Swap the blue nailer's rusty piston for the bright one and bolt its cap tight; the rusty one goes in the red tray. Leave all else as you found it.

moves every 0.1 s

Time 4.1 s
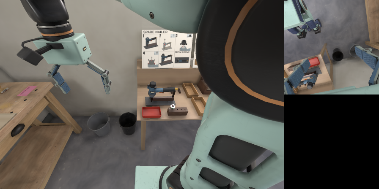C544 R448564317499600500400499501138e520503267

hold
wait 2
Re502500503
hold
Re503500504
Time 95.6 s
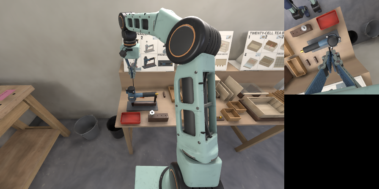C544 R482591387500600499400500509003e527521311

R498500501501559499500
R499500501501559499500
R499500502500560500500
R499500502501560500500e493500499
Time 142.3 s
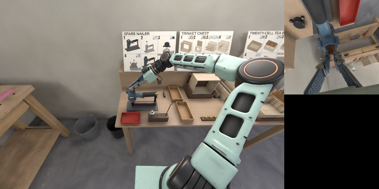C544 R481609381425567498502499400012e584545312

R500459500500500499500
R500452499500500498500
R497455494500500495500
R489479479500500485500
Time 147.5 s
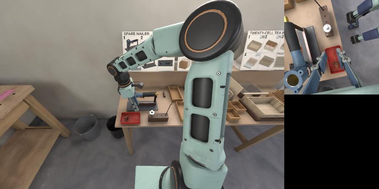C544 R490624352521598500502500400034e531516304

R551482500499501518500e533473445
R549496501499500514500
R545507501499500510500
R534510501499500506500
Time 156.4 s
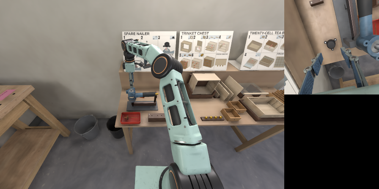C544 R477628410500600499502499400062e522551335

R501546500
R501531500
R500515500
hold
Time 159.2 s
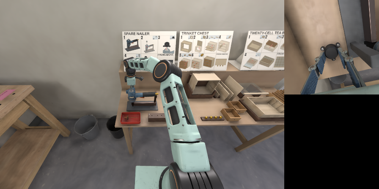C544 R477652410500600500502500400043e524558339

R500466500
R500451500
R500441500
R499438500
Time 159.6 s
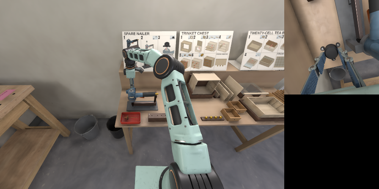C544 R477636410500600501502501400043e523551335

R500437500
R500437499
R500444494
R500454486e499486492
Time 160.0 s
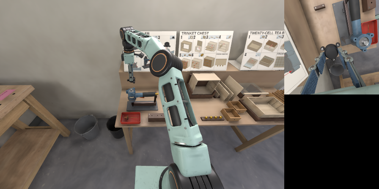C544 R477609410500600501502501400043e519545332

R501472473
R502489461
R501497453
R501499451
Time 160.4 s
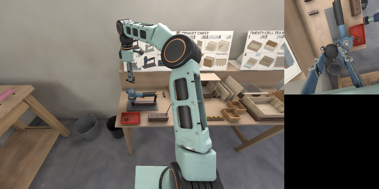C544 R477599394500600501502501400043e528530321

R501500459
R500500472498501500500
R500500487
R500500496
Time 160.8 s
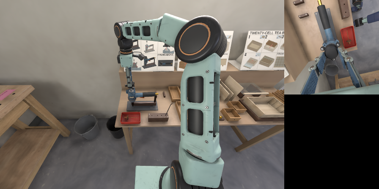C544 R477599381500600500501500400043e532522312

hold
hold
R500504500
R500509500
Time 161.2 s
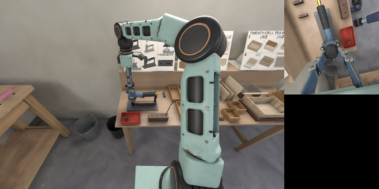C544 R477599381500600500501500400043e532522312

R501514500500499500500
R501515500
R500512500
R500508499
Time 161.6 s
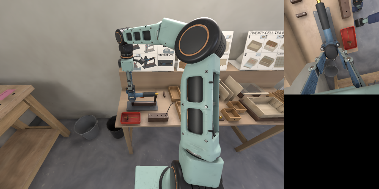C544 R478605381500600499502499400043e533523313

R500504500
hold
hold
hold
R500501499
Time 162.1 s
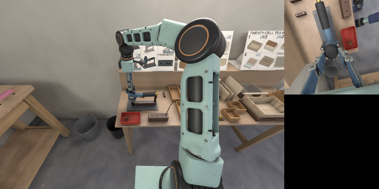C544 R478606381500600500502500400043e533523314

R500503499
R500505500
R500506500
R499505500
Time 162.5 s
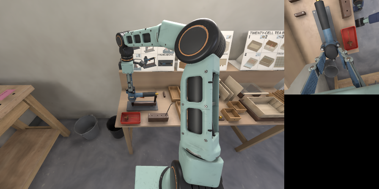C544 R478608381500600500502500400043e533523314

R500500500
hold
hold
hold
hold
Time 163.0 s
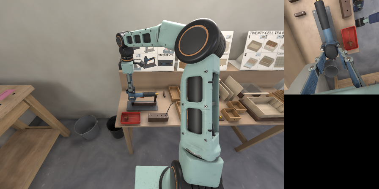C544 R478608381500600500502500400043e533523314

hold
R500500500500500500515
hold
hold
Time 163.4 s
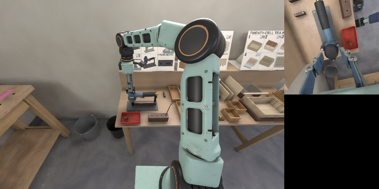C544 R478608381500600500502500400059e533523314

hold
hold
hold
R499491500
R499481500
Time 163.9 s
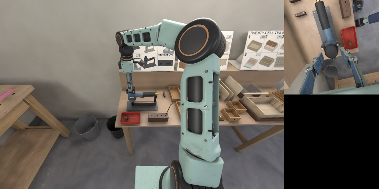C544 R478607381500600500502500400058e533523313

R500477499
R500480500
R500488500
R500496500
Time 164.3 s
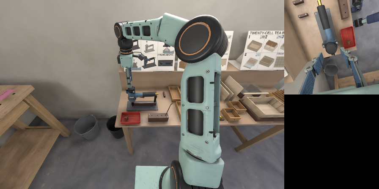C544 R477599381500600500502500400058e532521312

hold
hold
R508502498499498502468
R518504496499495504500
R534505493497490507500
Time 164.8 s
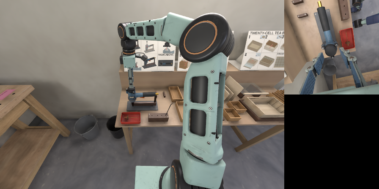C544 R480599380498600499505499400055e536520310

R547507489496485509500
R557510487495483511500
R560510485494482512500e548502487
R560510486494481512500
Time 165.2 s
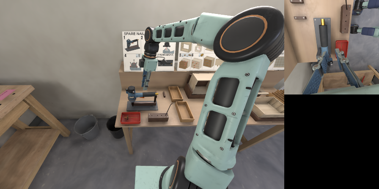C544 R504603375484598490530496405026e553518303

R560511486494481512500
R561511485494481512500
R560511486494481512500
R555514488495483510500
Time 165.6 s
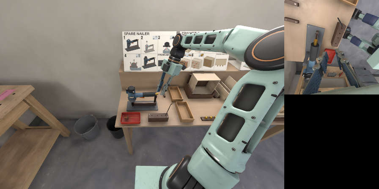C544 R530608368471593477556497417026e572525301

R549519491496486508500
R539525495497489506500
R530529498497492504500
R519524500498495502500
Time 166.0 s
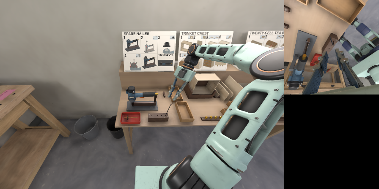C544 R548618366466588467570500428026e583536304

R511515501499497501500
R505506500
hold
R500500500
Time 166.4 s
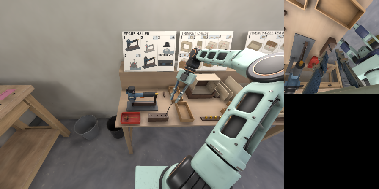C544 R551622366466587465572500430026e585539305

hold
R499501500500500500490
R497508498500497501500
R493515496501495502500
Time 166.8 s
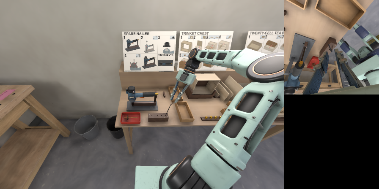C544 R551623366466587465572500430022e585539306

R491521494501495502500
R491521492500496501500e505508502
R493517493
R496511496
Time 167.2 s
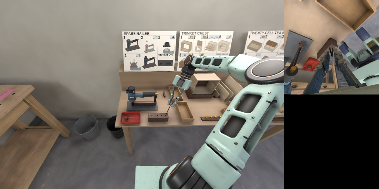C544 R547632363467587463577502436016e587542307

R498505498
hold
hold
R500500500500500500483
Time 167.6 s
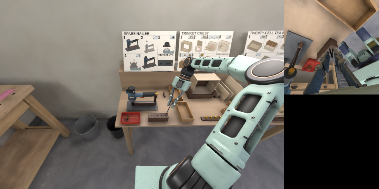C544 R546633362466587463576502436016e587542307

hold
hold
hold
hold
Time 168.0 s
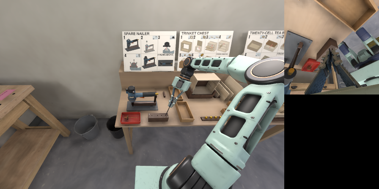C544 R547633362467587463577502436003e587542307

hold
hold
hold
R502496502
R502489503501500500500
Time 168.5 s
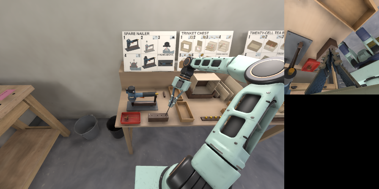C544 R547632362467587463577502436003e587542307

R494474503505496498500
R484458502509492495500
R476449500511490493500
R473447501511489493500
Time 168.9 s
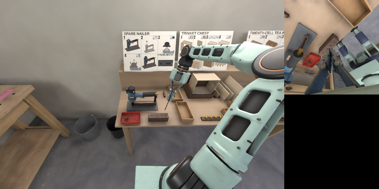C544 R542619363474591469582504442003e580530301

R469451506510489494500
R463456513510490495500
R457466522509490495500
R451473529508491495500
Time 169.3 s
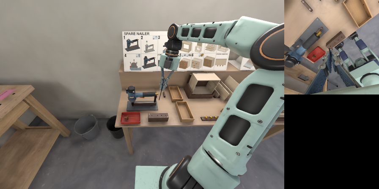C544 R525597369488598482591504458003e567521300

R447478534508492496500
R447480535509492496500
R448481534509493496500
R447483532509493496500
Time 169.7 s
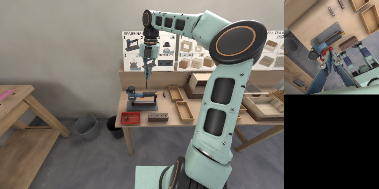C544 R502588383496600493595502470003e551525313

R448490523507494497500
R453497514505496498500
R471506506503498499500e484508510
R488513502
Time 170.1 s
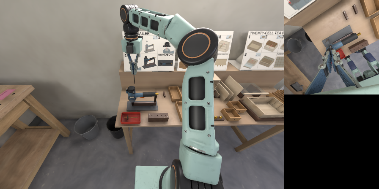C544 R484585389500600499597500476003e537529321

R498510501
hold
hold
hold
R500504501
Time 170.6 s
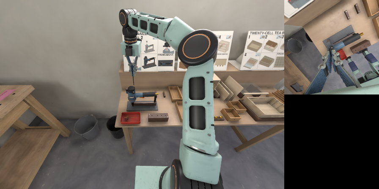C544 R483589390500600500597500476003e537530321

R500508502
R500507501
R500504500501500500500
R500504500
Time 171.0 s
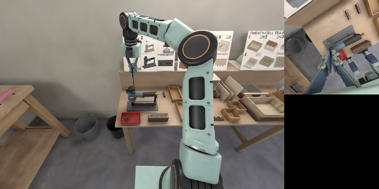C544 R483591390500600500597500476003e538530321

R500505500
hold
hold
R500499501
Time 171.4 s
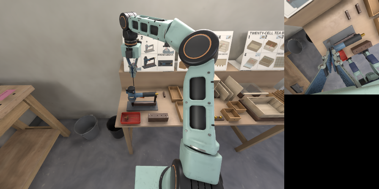C544 R483591390500600501597501476003e538530321

R500492501
R500487500
R500487499
R500493499
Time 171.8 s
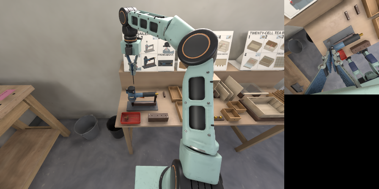C544 R483587390500600501597500476003e537530321

R500497500
hold
hold
R500504500500501500500
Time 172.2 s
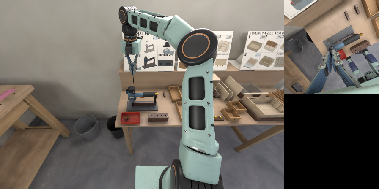C544 R483587390500600501597500476003e536530321

R500507500
R500506500499501500500
hold
hold
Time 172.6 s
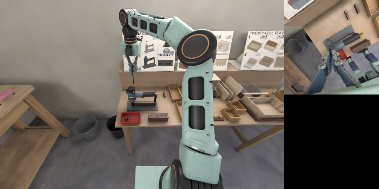C544 R483589390500600500597500475003e537530321

hold
R500503500
R500507500
R500507500
R500505500
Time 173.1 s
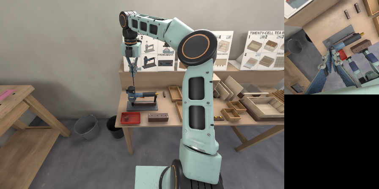C544 R483591390500600500597500475003e537530321

R500504500
R500505500
hold
hold
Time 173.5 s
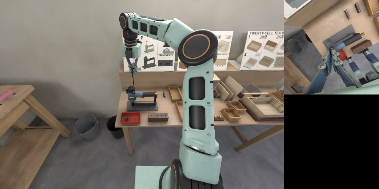C544 R483591390500600500597500475003e537530321

R500501500
R500498500
hold
R500500500
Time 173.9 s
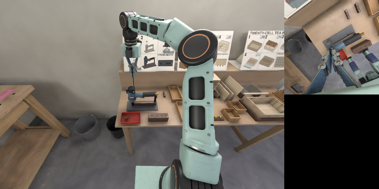C544 R483591390500600500597500475003e537530321

R500503500
R501505500
hold
hold
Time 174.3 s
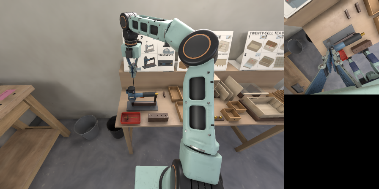C544 R483591390499600500597501475003e538530321

R500504501500500499500
hold
R500503500
R501498500
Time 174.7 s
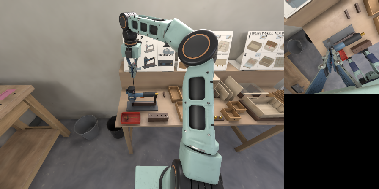C544 R483591390500600500597500475003e537530321

R501492500
R500487500
R499487500
R499493500
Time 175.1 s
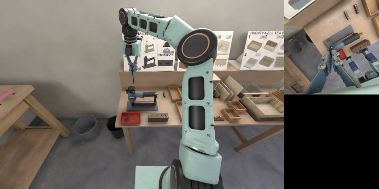C544 R483587390500600500597500475003e536529321

hold
R500500500
hold
R500500500500498500500
R499503500500489500500
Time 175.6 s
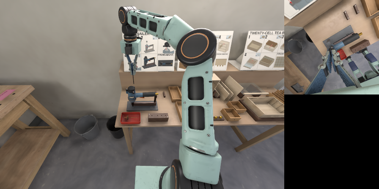C544 R483587390500600500597500475003e536530321

R499507501500481500500
R499506501500485500500
hold
hold
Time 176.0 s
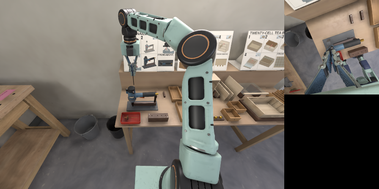C544 R482589390500600500600500495003e537530321

hold
R500504499
R499507498
R500506498
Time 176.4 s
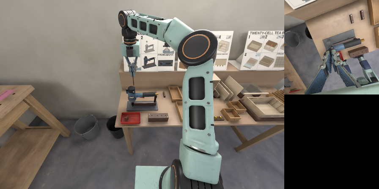C544 R482590390500600500600500495003e537530321

R500504499
R500504500
R500505500
R500504500e503504503
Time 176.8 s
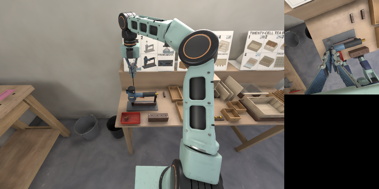C544 R482592389500600500600500495003e538530321

Re503504503
hold
hold
R501501500500524500500
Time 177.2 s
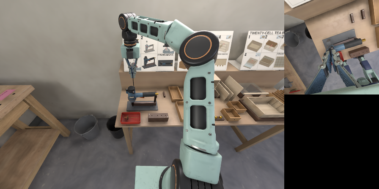C544 R482592389500600500600500495003e539531322

R502501499500548500500
R502501498500557500500
R502501498500558500500
R501501497500559500500
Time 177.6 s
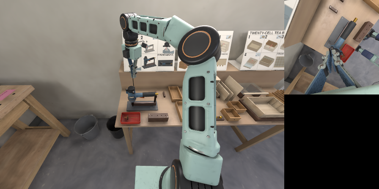C544 R483592389500600500567500425003e536527318

R500501497500558499500
R499501497500558499500e493493492
R499501497500558500500
R499501497501559501500
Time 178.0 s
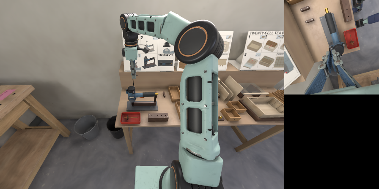C544 R484592388500600500487500401003e532524314

R498501498501559500500
R497501498500557500500
R497501499500558500500
R497501499501559500500
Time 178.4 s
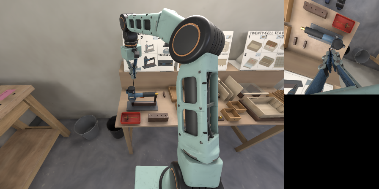C544 R483592386500600500415500447003e528521311

R496501500501558500500e493498496
R497501501501558500500
R497501502501558500500
R497501502501558500500
